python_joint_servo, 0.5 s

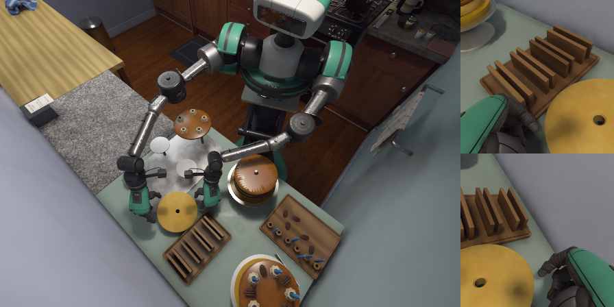R joints 88 36 -87 40 101 -55 -8, 692 -310 79, -13 14 -98, 97 20 -10, 53, tips 15 0 124, 15 93 125, 6 43 74, -10 40 66, -21 39 60. L joints 81 -12 -89 46 47 -66 118, 616 -170 35, 13 -48 -87, -76 -61 23, 29, tips 15 -16 124, 15 -77 125, 6 -43 74, -10 -40 66, -21 -39 60. Torso joints 275. Base. Camera 824 11 887, -48 -13 -87, -28 96 1
right.servo_j([1.543, 0.623, -1.512, 0.698, 1.756, -0.968, -0.148])
right.gripper.move(0.053)
right.move_thumb(0.015, 0.000, 0.124)
right.move_index(0.015, 0.093, 0.125)
right.move_middle(0.006, 0.043, 0.074)
right.move_ring(-0.010, 0.040, 0.066)
right.move_little(-0.021, 0.039, 0.060)
left.servo_j([1.416, -0.208, -1.557, 0.803, 0.814, -1.152, 2.056])
left.gripper.move(0.029)
left.move_thumb(0.015, -0.016, 0.124)
left.move_index(0.015, -0.077, 0.125)
left.move_middle(0.006, -0.043, 0.074)
left.move_ring(-0.010, -0.040, 0.066)
left.move_little(-0.021, -0.039, 0.060)
torso.move(0.275)
base.move(0.000, 0.000, 0.000)

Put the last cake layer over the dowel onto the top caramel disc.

right.servo_j([1.518, 0.661, -1.526, 0.802, 1.719, -0.919, -0.079])
right.move_index(0.015, 0.094, 0.125)
right.move_middle(0.006, 0.043, 0.075)
left.servo_j([1.402, -0.319, -1.546, 0.618, 0.817, -1.100, 1.999])
left.move_thumb(0.015, -0.017, 0.124)
left.move_middle(0.007, -0.043, 0.074)
left.move_little(-0.022, -0.039, 0.060)
